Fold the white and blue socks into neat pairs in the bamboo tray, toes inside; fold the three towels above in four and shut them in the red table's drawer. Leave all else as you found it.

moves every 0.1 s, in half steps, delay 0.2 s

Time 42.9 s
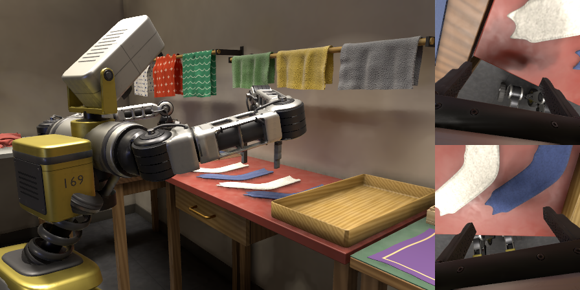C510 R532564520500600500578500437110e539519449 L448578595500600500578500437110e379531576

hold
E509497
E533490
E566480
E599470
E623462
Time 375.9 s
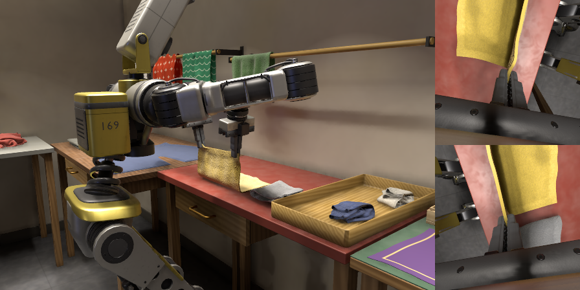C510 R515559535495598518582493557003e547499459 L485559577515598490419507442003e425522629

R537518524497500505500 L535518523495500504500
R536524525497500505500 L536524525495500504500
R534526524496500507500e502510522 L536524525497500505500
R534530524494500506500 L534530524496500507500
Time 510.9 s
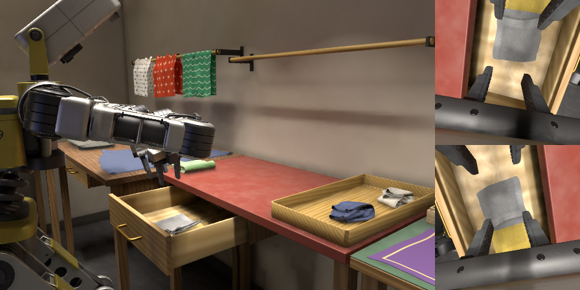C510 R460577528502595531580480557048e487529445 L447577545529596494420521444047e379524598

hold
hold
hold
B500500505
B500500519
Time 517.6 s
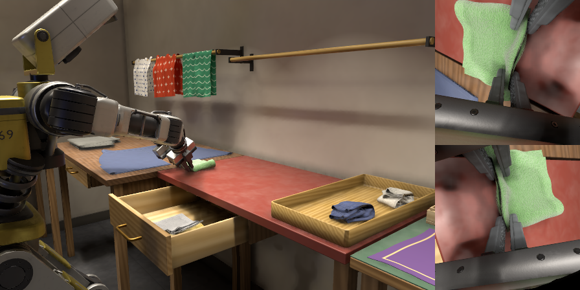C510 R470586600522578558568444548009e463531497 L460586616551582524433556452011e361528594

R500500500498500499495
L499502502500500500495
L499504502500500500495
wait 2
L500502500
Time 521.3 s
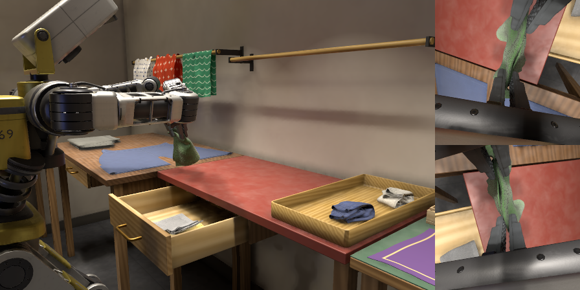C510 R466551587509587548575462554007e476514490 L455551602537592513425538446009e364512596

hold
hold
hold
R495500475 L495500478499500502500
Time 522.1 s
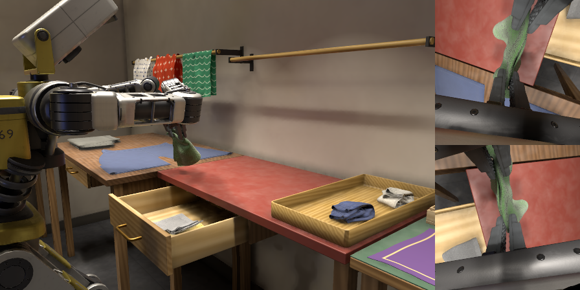C510 R464551580509587548575463554007e481515484 L454551596536592513424537446009e363512596

R486504442497500503500 L486502442496500505500
R484514445 L482514443
R479528447499498502500 L477528447499498502500
R477536447 L474536447
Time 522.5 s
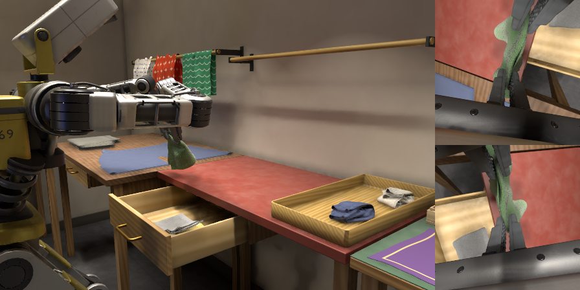C510 R462551569507588547576465554007e486516478 L451551585534593512424535445009e363512596

R478538451499498502500 L477536450499498502500
R487544469500498500500e509516479 L486542467500498500500e496510499
R496550489500498497500 L496548489501498498500
R498552499500498497500 L500552500501498498500
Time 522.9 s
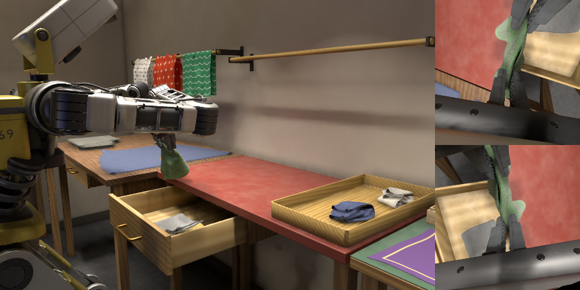C510 R457559557506588547576465555007e490522470 L446559573534593512425535444009e362515596

R499552502503498497500 L499552502503500497500
R502552501503498497500 L498552499503500497500
R500552500503498497500 L498552499501498496500
R501554498503498497500 L500552500501498496500
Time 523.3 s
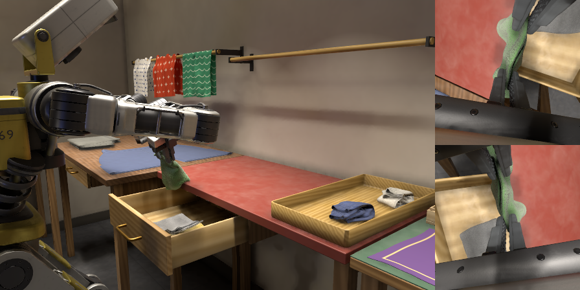C510 R456570557508587549574462556007e490527468 L446570572536592514426538445009e361520596

R500548500503500497500 L499548502503498497500
R500530500 L499530502
hold
L500500500
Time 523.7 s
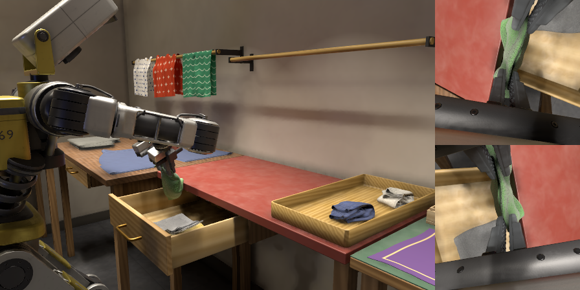C510 R457580557510586550573460555007e489532467 L446580572538591516427540445009e360525595

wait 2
R500500500
hold
R500504500 L500502500
R503514503501498498500 L503514503501500498500
R506528505503498497500 L506528505503500497500
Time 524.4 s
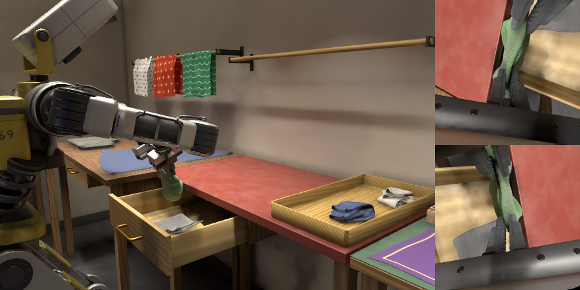C510 R457581557510586550573460555007e489532467 L446581572538591516427540444009e360525595

R508534506501500496500 L508534506501498496500
R505534504501500496500 L505532504501498496500
R495532496500500500500 L494532498500500500500
R485532487496500505500 L483532489496500505500
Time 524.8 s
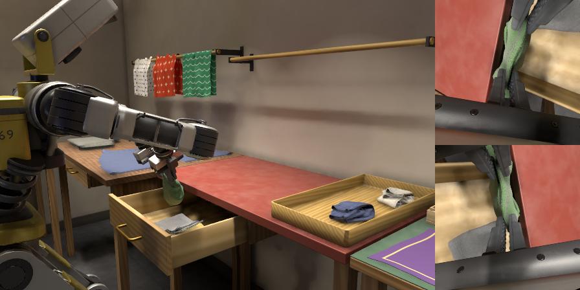C510 R458586558511585551572457555007e487536467 L447586573540590517428542445009e360528594

R479532485495500506500 L479532485495500506500
R479532485494500508500 L476532485494500508500
R477532484494500508500 L477532484492500509500
R477530484492500509500 L477530484492500509500
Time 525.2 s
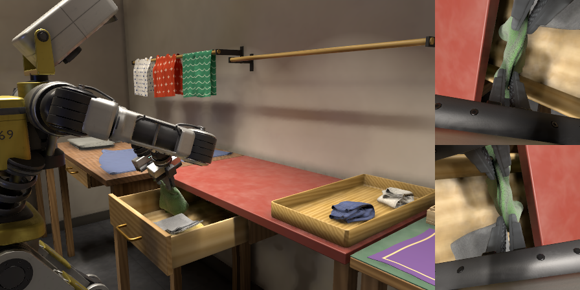C510 R454593556509587549573461556007e486540467 L444593571537592515427539444009e359531594

R477530484492500509500 L477530484492500509500e501502498
R478530482493500512500 L477530484491498511500
R477530481493498512500 L477528484491498511500
R478530482491498511500e497508500 L476530482491500514500
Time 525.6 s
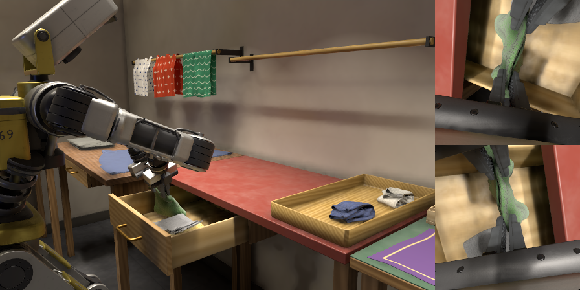C510 R450600552503589545576469557007e485543466 L439600568531594510425532442009e359532593

R478532482490500512500 L477530484491500514500
R478534482488500514500 L478534482488500514500
R477538481487500515500 L477536481487500515500
R477536481487500515500 L478534482487500515500
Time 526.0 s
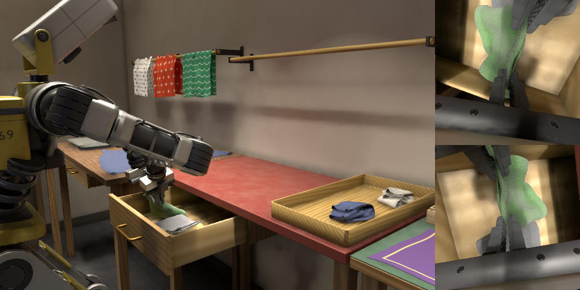C510 R445607549495592539578479559007e484546465 L434606564523597505423521440009e359535593

R483526486491500511500 L483526486490500512500
R489518491494500508500 L489518491494500508500
R494514495495500506500 L493514496496500507500
R495514496495500506500 L493512496495500506500
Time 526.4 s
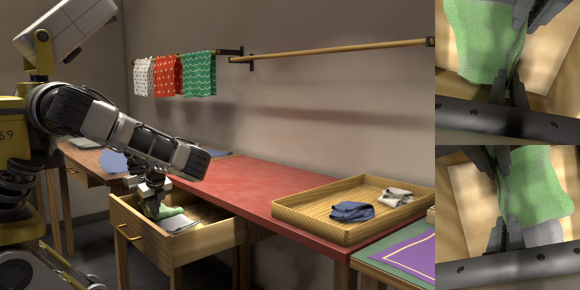C510 R441613545486594533579490560007e482548465 L430613561514599497421509439009e360537592

L495508496496500505500
hold
L500500500
hold
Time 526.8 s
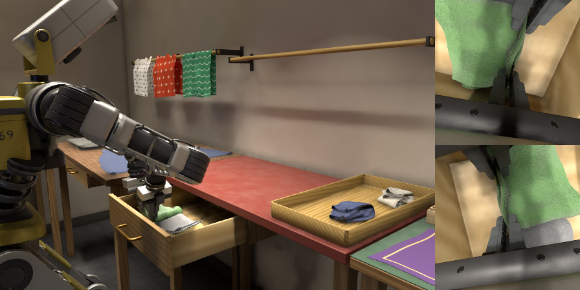C510 R440615545483594530579494561007e482549465 L429615560511599495421505439009e361538591

R500500497499500502503 L500500500500500500510
R497500497 L498500499499500502500
R495500496499500502509 L494500498497500503508
R493500496497500503500 L495500496497500503500
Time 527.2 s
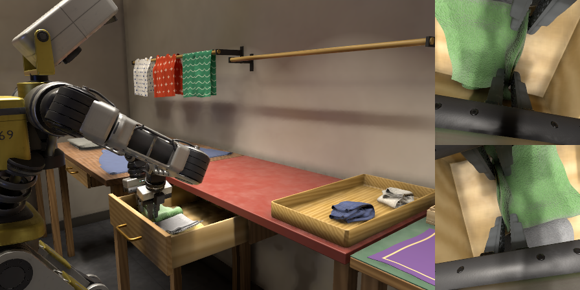C510 R440615544483594530579495561010e482549465 L429615560510599495421505439019e361538591

R494500495497500503510 L494500495497500503510
R495500496497500503500 L494500495
R495500496 L493500496499500502500
R491498495499500502500 L491498495497500503500
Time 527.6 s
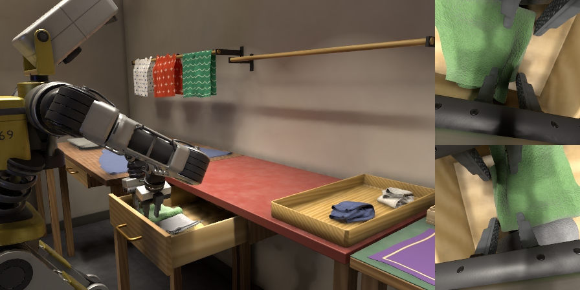C510 R439615543481594528580498561030e482550465 L428615559509599493421503439030e361538591

R488498493499500502500 L491498492
R489496491499500502500 L489496491
R491494492499500502500 L488494493499500502500
R495476496 L494476495
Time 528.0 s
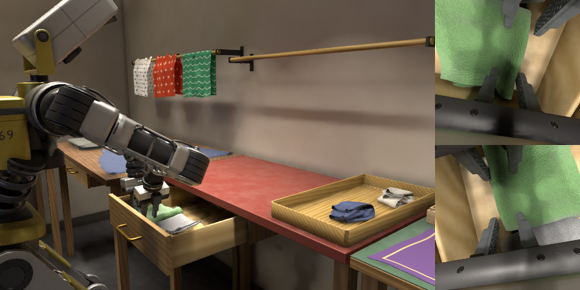C510 R437615542480594527580499561030e482550465 L426615557507599492421501439030e360538591

R500458500 L500458500
R503448503 L503448503
R503444503 L505444504
R508432506503500497500e516462506 L509432505503502497500e502466510
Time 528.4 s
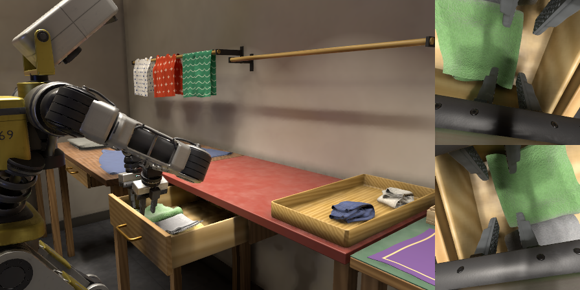C510 R436607542480594527580500561030e483547465 L425607557507599491421500439030e359534593

R512420507505500494500 L513420506506502492500e500460510
R515414507506500492500 L515414507508500491500
R514418502508500491500 L512416510506500492500
R512442476505500488500 L505426522504502493500
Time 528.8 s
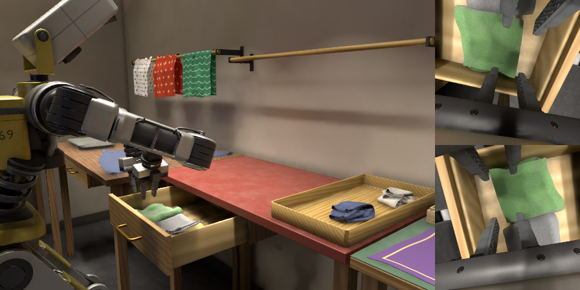C510 R438591543483594530580495560030e487539466 L428591558511599495421506439030e358527595

R507466448503502487500 L499436536499502492500
R507480433502504488500 L495442543498502490500
R506482430502504488500 L495442543498502490500
R506482430500504487500 L495442543498504493500
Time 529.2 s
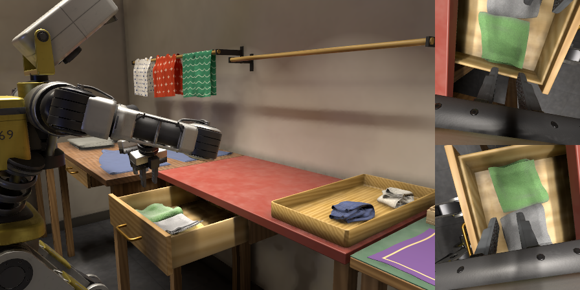C510 R440582534492594534579486559030e491534460 L428576565518598496421512440030e352521596

R505480431502502486500 L494444545498504493500
R507480433502502486500 L493444543498504490500
R507482435502504488500 L492446540498502490500
R505488460 L497466526
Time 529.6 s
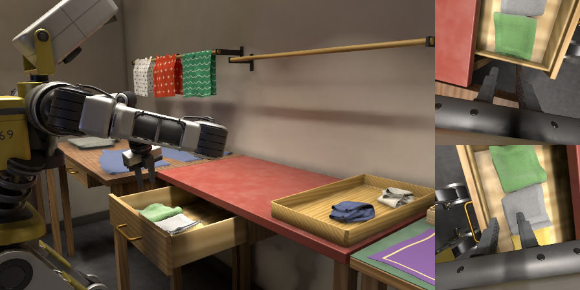C510 R442577519502594535579477557030e495531452 L426564574524597493420516442030e344516596

R502496486500500497500
L502500501
hold
hold
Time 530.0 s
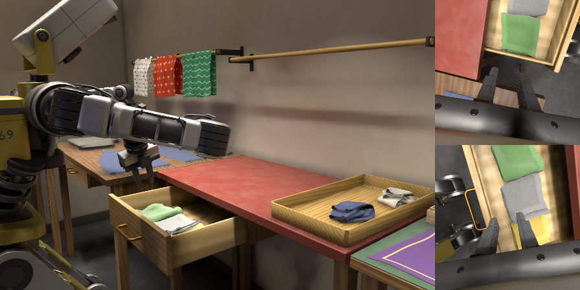C510 R442576514506593536579474556030e495530449 L426560578526596493420517443030e341515595

hold
hold
R499500502 L501500498
hold
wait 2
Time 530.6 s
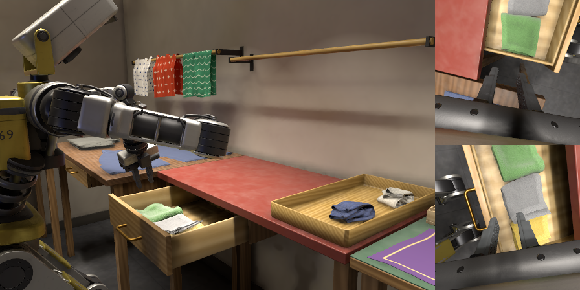C510 R442576514506593536579474556030e495530449 L426559577526596493420517443030e342515595

R475524495496500499500
R454546490490500500497e482526547
R442556488488500498500
R442556488488502498500
R442556488488502498500
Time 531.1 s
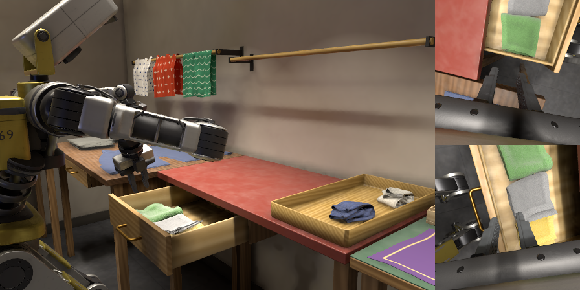C510 R436582513506595531579476557027e492535457 L426559577526596493420517443030e342515595

R446556489490500497500
R462562489496500492500
R478570492506500487500
R485574493512500486500
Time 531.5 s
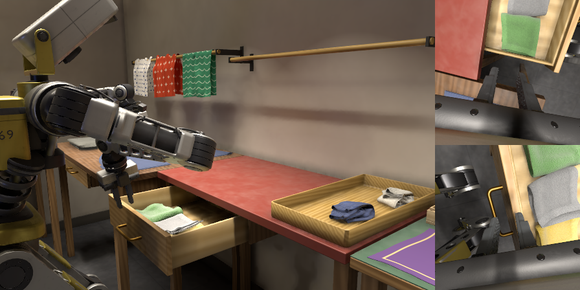C510 R424594510509597524578478558027e484544467 L426559577526596493420517443030e342515595

R487570494512500486500
R496556499
R502540507e494508501
R508532509
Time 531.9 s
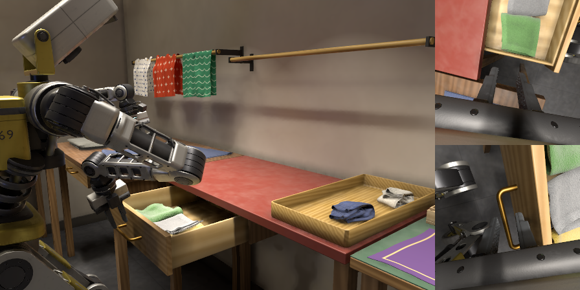C510 R421610509519593531576466556027e478553468 L426559577526596493420517443030e342515595

R507528511
R503520505
hold
R500500500
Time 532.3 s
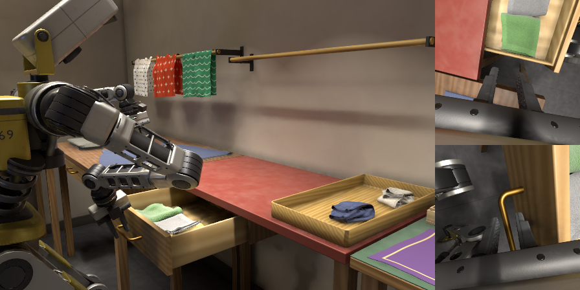C510 R422616511519593531576466556027e478553467 L426559577526596493420517443030e342515595

R500498500500500500495
hold
R500500500500500500496
hold
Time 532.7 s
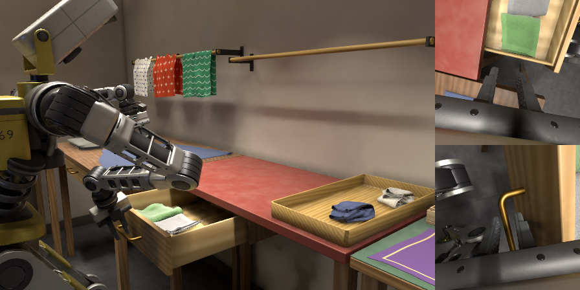C510 R422617511519593531576466556022e478553467 L426559577526596493420517443030e342515595

R500500500500500500495
hold
R500500500500500500496
hold
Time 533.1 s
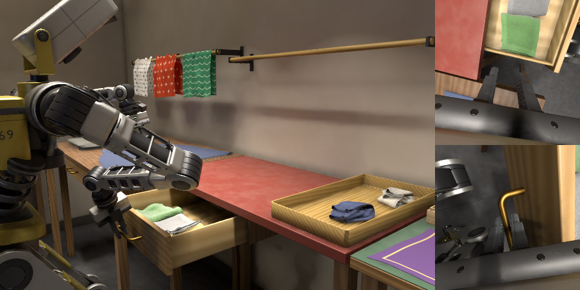C510 R422617511519593531576466556013e478553467 L426559577526596493420517442030e342515595

R502500501501500498497
hold
R502500501500500500500
R502500501500500500505
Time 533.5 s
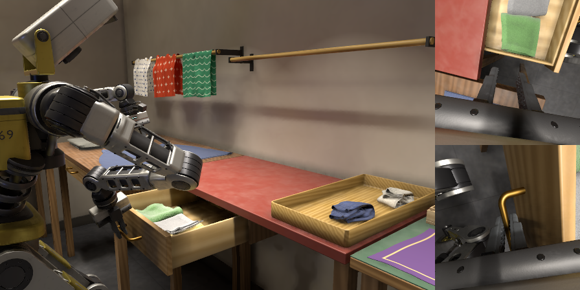C510 R422617511519593531575466556010e478553467 L426559577526596493420517443030e342515595

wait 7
R518500513505500494500
R534498525510500488500
R544498534513500485500
R544498534511502483500
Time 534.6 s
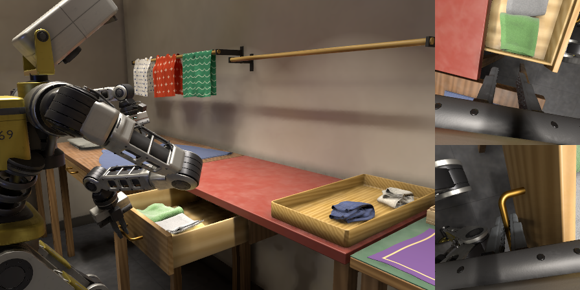C510 R424617512521592533574463556010e478553467 L426559577526596493420517443030e342515595

R544498534513502482500
R544498534514500483500e505486509
R547498537515500482500
R554498542515500479500
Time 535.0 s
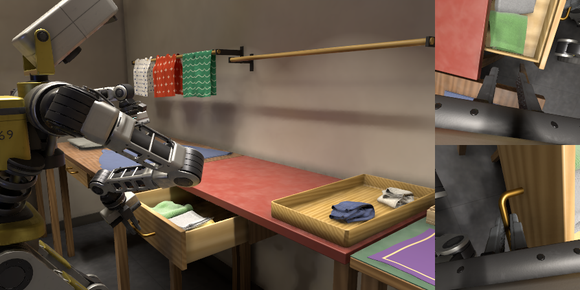C510 R433616519531586540569450552010e479551468 L426559577526596493420517443030e342515595

R555498543515500479500
R554496542517500480500
R554496542517500480500
R555496543517500480500e500490510
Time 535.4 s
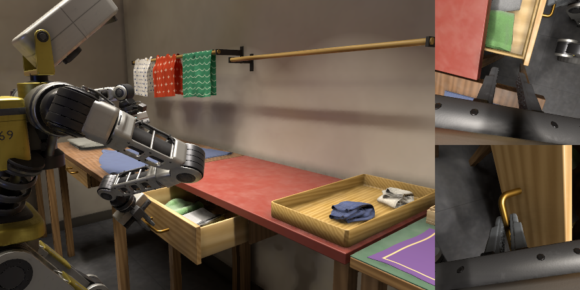C510 R443616526542576549562436546010e480549469 L426559577526596493420517443030e342515595

R555496543515500479500e498490512
R554496542515500479500e497494510
R552494541517502480500e495498509 L500502500
R547494537515500482500
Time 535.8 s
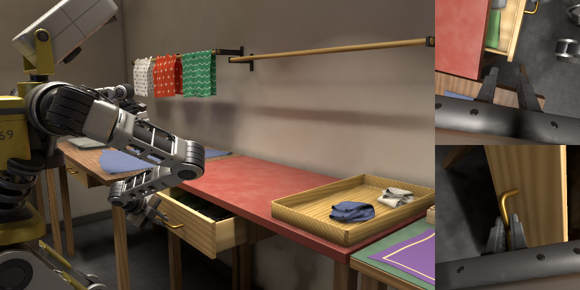C510 R456616536554562557550422538010e480547471 L426559577526596493420517443030e342515595

R531496526510500488500
hold
hold
R500496503501500498500
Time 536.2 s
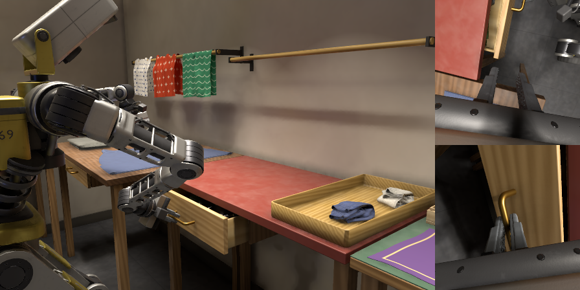C510 R462615540559553561543416532010e479547471 L426560577526596493420517443030e342515595

R502496504
R513496513504500495500
R528496523506500492500
R534496528509500489500
R534496528509500489500
R534496528509500489500e495496512
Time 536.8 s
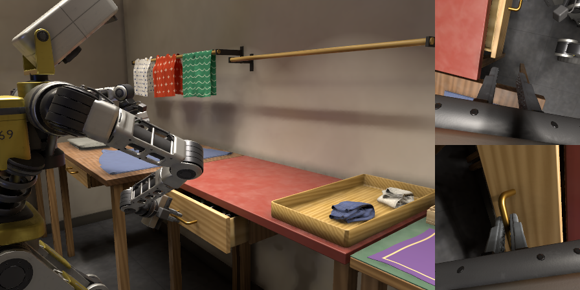C510 R466615543561549562540413530010e479547472 L426560577526596493420517443030e342515595

R534496528508500491500
R534496528508500491500
R532496527508500491500e493510499
R523496522e495514493
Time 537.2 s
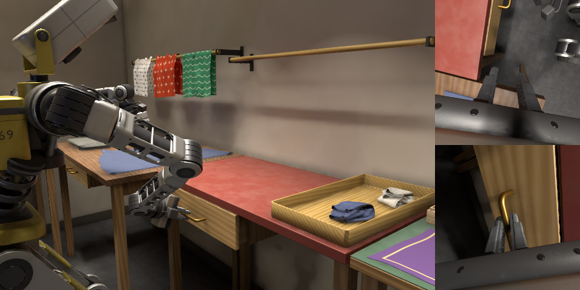C510 R472615548564542564534410526010e479547473 L426560577526596493420517442030e342515595

R516496516503500497500e498510493
R511496512
R509496510
R509498510
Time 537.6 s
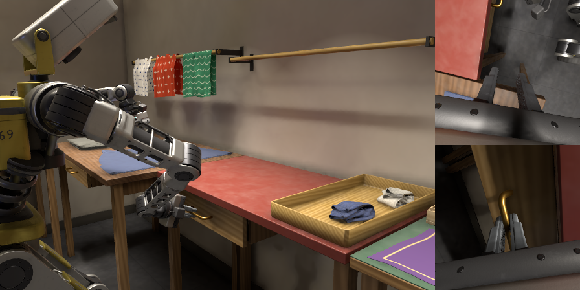C510 R478615552565538566530408523010e478549472 L426560577526596493420517443030e342515595

R511498512
hold
hold
hold
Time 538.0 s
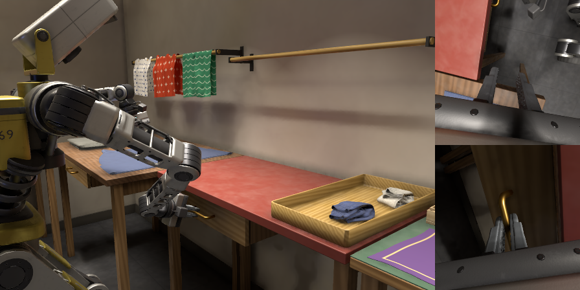C510 R480615553566537566530407523010e478549472 L426559577526596493420517443030e342515595

R501498506
R502498507
R505498509
R508498509
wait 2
R506498508500500500490
R504498508500500500510
R502498507501500498509
R501498506501500498518
R499498504
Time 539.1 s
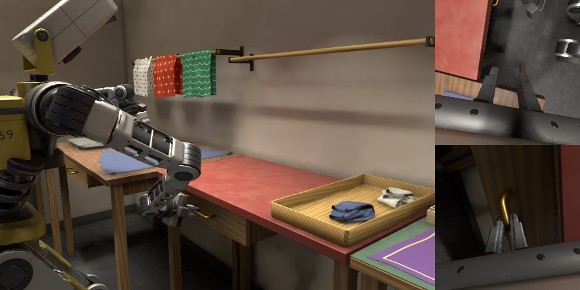C510 R480615553566538565530407523010e478549472 L426559577526596493420517443030e342515595

R494498501502500501519
R483496483
R470486467
R464482462
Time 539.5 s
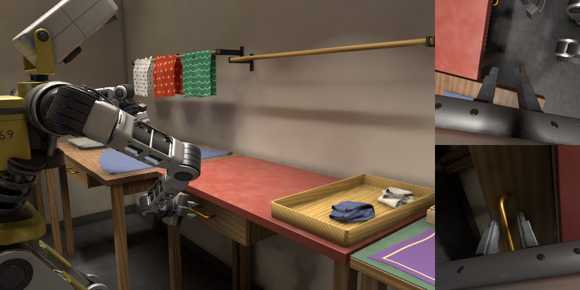C510 R479614554566537566530407522029e478549472 L426560578526596493420517442030e342515595

R464478462497500500511e510492491 L500500500500500500511
R475468461492500509500e526474485
R488454461489500517510 L500500500500500500512
R495446462485500521500
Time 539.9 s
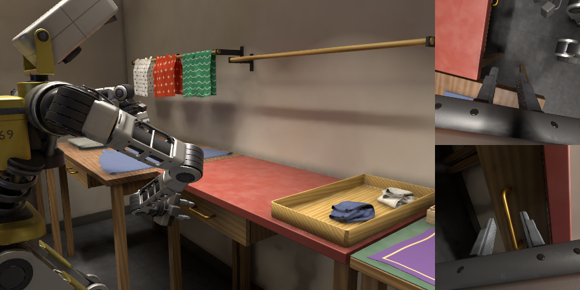C510 R472610545565539565531408523040e481547469 L426560577526596493420517443041e342515595

R495446462482500522510 L500498500500500500510
R494446461483500520500
R495446459485500521510e531444469 L500500500500500500509
R495446459484500523500e528444466
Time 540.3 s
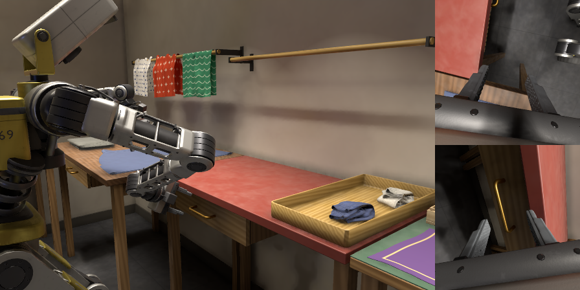C510 R470599537558555560545417533060e490537461 L426559577526596493420517443061e342515595

R496446458484500523510 L500500500500500500510
R508446450482500524500
R521446440478500526510 L500500500500500500510
R527446434477500528500
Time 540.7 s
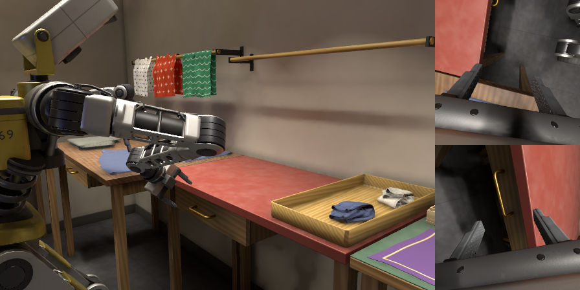C510 R469587528547571553557430543080e496525451 L426559577526596493420517443080e342515595

R525444432479502529510 L500500500500500500510
R525444432479502529500
R528444432479500529510 L500500500500500500510
R528444432479500529500
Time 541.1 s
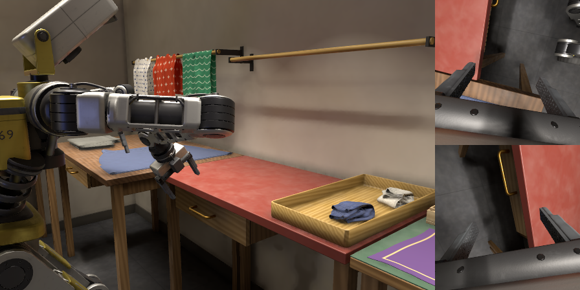C510 R474575513531586540570450552100e498512432 L426559577526596493420517443100e342515595

R524446437481500526500
R515466460489500517500
hold
R503500500
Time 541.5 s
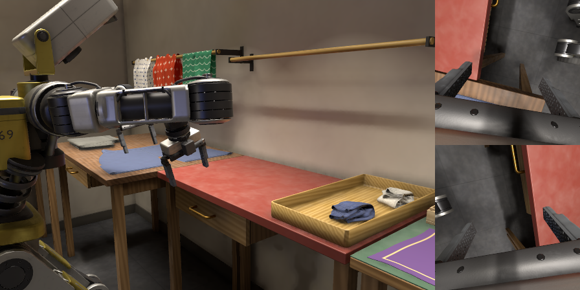C510 R479564500514595528577472558110e496506416 L426559577526596493420517443110e342515595

hold
hold
hold
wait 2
R500500500499500502500
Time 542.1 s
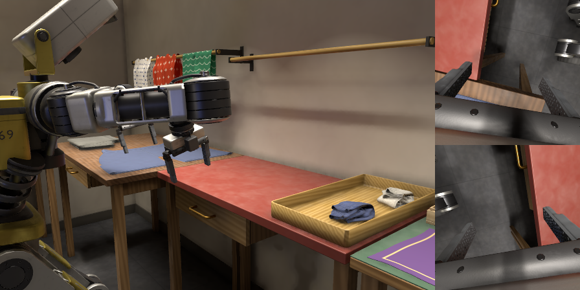C510 R480563499513596527577474558110e496506416 L426559577526596493420517443110e342515595

hold
hold
hold
hold
hold
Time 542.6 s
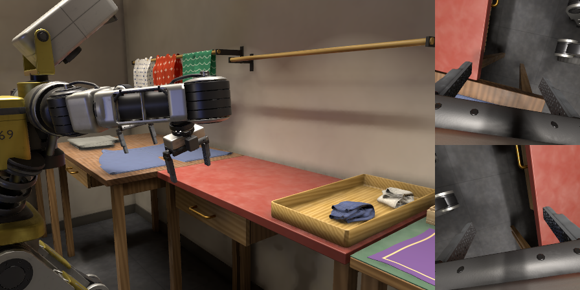C510 R480563499512596526578474558110e496506416 L426559577526596493420517443110e342515595

hold
hold
hold
hold
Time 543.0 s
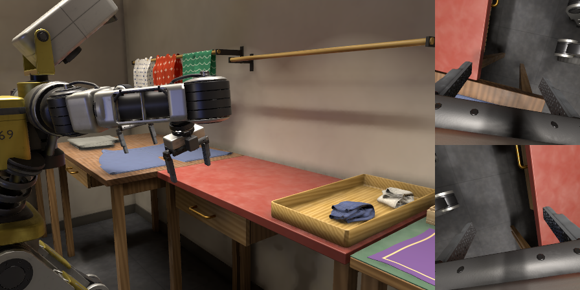C510 R480563499512596526577474558110e496506416 L426559577526596493420517443110e342515595

done
